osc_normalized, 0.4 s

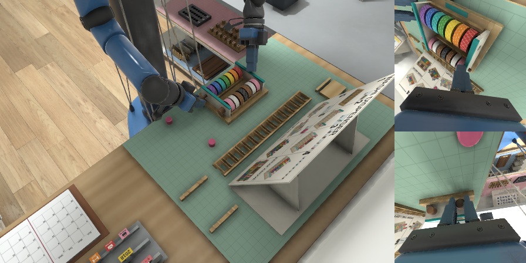R 361 -102 54, 0 64 -76, -100 0 1, 21. L 407 97 94, 47 -49 -74, 0 83 -55, 0. Base. Camera 856 -507 832, -44 34 -83, 67 74 -5

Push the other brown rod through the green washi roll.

[0.002, 0.084, -0.003, 0.000, 0.000, 0.000, 1.00, 0.000, 0.000, 0.000, 0.000, 0.000, 0.000, 1.00, 0.000, 0.000, 0.000]
